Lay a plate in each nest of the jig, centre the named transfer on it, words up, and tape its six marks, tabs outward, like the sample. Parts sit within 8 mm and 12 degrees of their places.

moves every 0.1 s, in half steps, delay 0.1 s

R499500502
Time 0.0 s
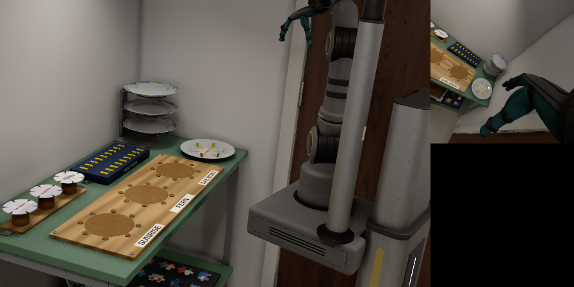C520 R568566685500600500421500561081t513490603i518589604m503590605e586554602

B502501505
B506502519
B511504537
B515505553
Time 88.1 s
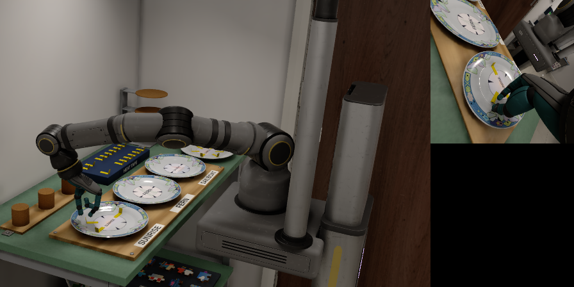C520 R429671582486599499599514505005t512527605i513552606m505537561e484603567

R482482637500398500500m500500501
R481492654500380500500
R481496654500368500500
R480496652502364499500
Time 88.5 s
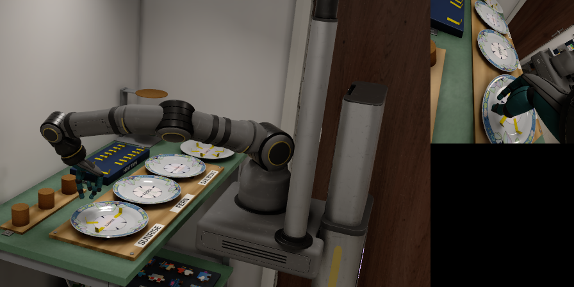C520 R426667599487599493588515545005t512527605i513552606m505537562e484600569

R481496646502360499500e517452508
R481496641502360501500e518448518
R482496637502360501500e518442539
R482498637502360501500
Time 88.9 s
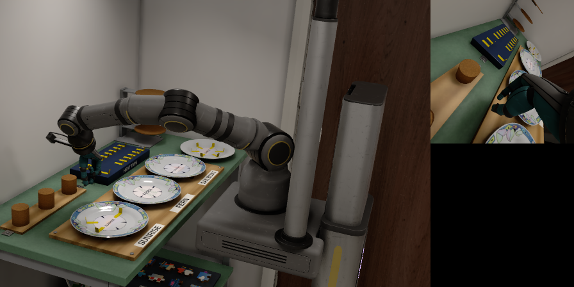C520 R423666620495599486538515591005t512527605i513552606m505537562e486594571

R482498637502360501500
R481500641501360502500
R481498646501362504500
R479496652501364504500
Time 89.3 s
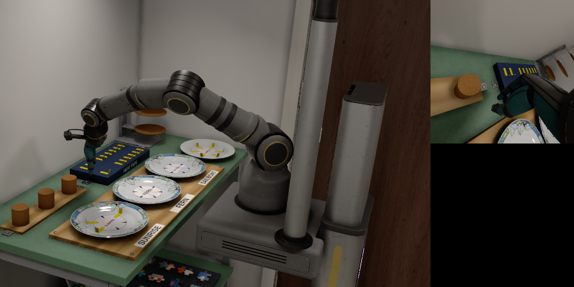C520 R420666640506599485468516593005t512527605i513552606m505537562e488585584

R477492653502376506500
R478494644502392506500
R486508613500422508500
R493526575500450506500
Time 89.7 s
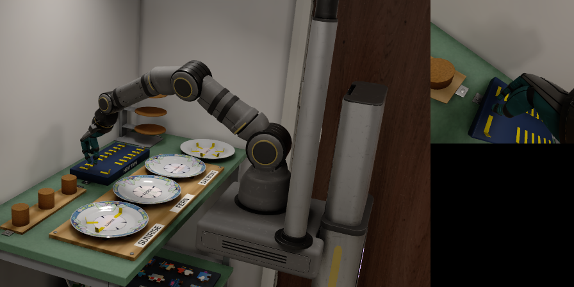C520 R417667662515599492417517554005t512527605i513552606m505537562e492587611

R497538540
R499538519
hold
R499514502
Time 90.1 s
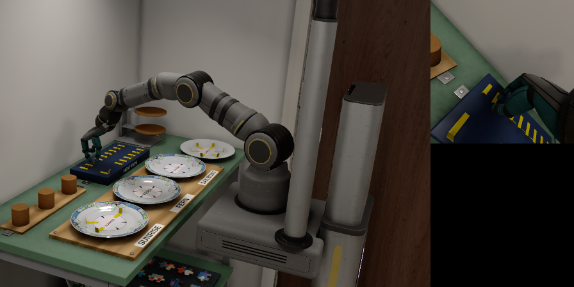C520 R416671671514599495407515535005t512527605i513552606m505537562e494595622

R500506500
hold
hold
hold
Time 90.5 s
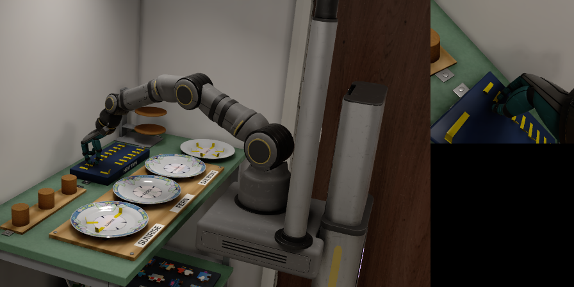C520 R416673671513599495407514535005t512527605i513552606m505537562e493596623

Rt500504500i500496500
Rt500507500i500493500
Ri501493500
Rt500507499i501492499
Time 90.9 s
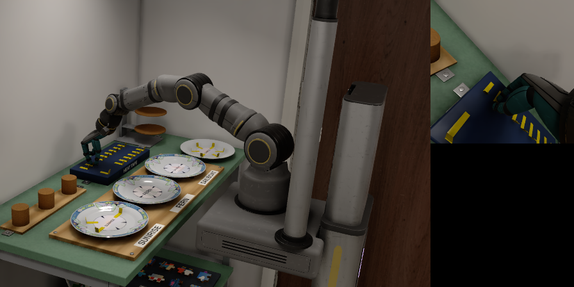C520 R416673671513599495407514535000t512531605i513548606m505537562e494596623

R500496500
R500488500t501505498i501494498m500500498
R500476500t501505498m500500497
R505458490500498500500
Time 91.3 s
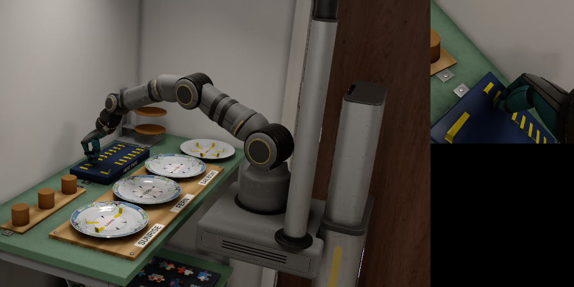C520 R416672671513599495407514535000t513534605i514544606m505537561e494596623

R513444473500496500500t500505499m500500498
R529452437500492500500
R546470401500486500500
R560488372500482500500
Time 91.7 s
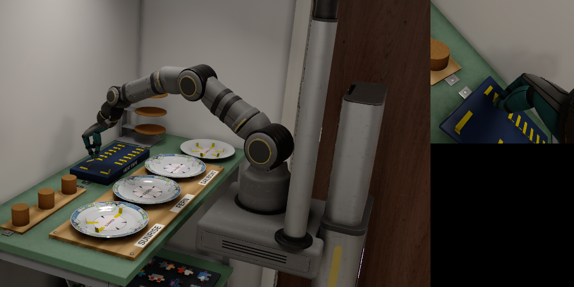C520 R419665665513599496406514532000t512535605i514544606m505537559e497585619

R568498357500480500500
R572500349499480498500
R575502346499480498500
R575504346499480498500
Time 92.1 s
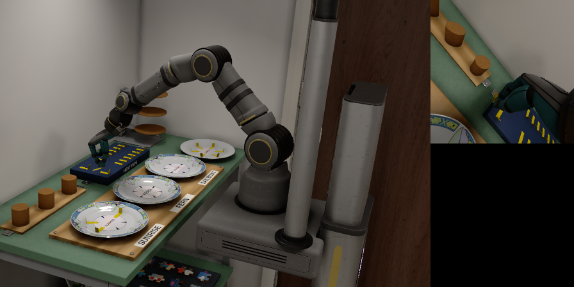C520 R427665646513599497404513524000t512535605i514544606m505537559e504574613

R575504344499480498500
R573504345498480499500
R573504347498480499500
R573504347498480499500
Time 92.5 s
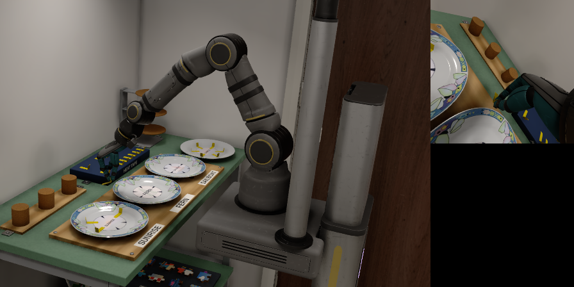C520 R439665623513599499402513513000t512535605i514544606m505537559e513564604

R574504349499480498500
R573504351499480498500
R569506359499480498500
R556522385499484498500
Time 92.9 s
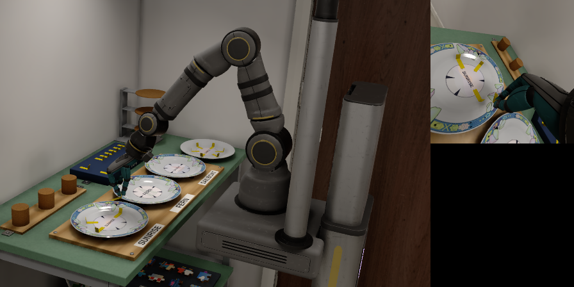C520 R450666600514599500401514503000t512535605i514544606m505537559e521559596

R542538417500488500500
R528548452
R518546478
R515538494
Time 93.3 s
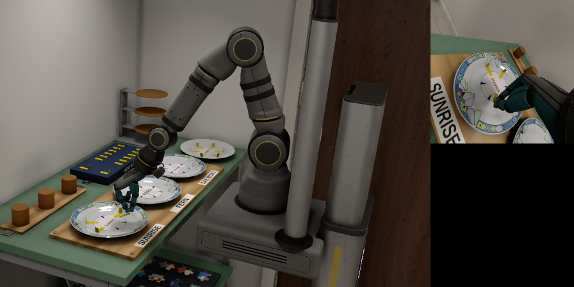C520 R457671587514599501401514497000t512535605i514544606m505537559e523557591

R512526498
R509516502
hold
hold
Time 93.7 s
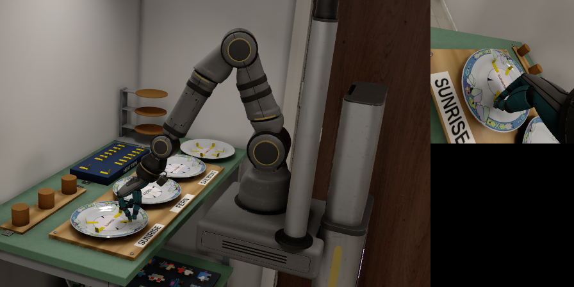C520 R458675587514599501401514497000t512535605i514544606m505537559e519559593

R501502502
hold
hold
hold
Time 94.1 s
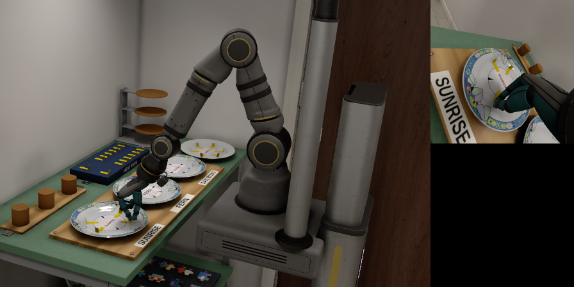C520 R458676587514599501401514497000t512535605i514544606m505537559e519559593

hold
Rt501502499i500498499
R499498502t500499500i500499500
Ri500501500
Rt500499500i500502500
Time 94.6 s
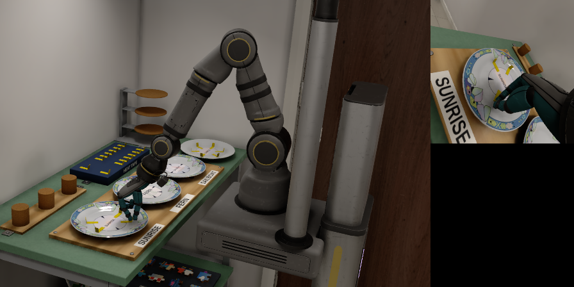C520 R458676587514599501401514497000t512533605i514545606m505537559e519559593

Rt500498500i500502500
R500498500t500497500i499505500
R500488500t500493499i498511499m500500501
R501476502i499511499m500500503
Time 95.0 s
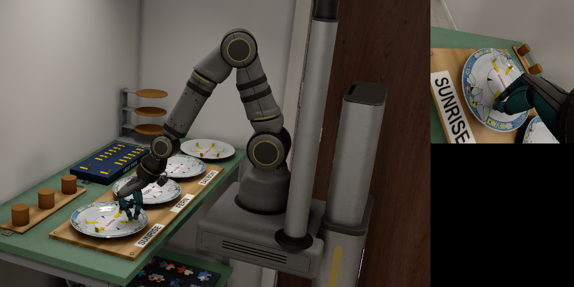C520 R458675587514599501401514497000t512531605i514545606m505537559e519559593

R497456509t501497500i500506499
R490440524500504500500i500502500
R478446559500508500500i500499500m500500501
R464464596500516500500
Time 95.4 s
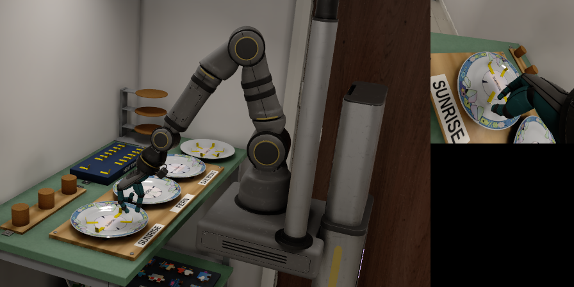C520 R457668590514599501401514498006t513526605i513553605m505537562e525557591

R451482631498520499500
R444492648498522499500
R440496658500524500500
R441498659500524500500e448530551
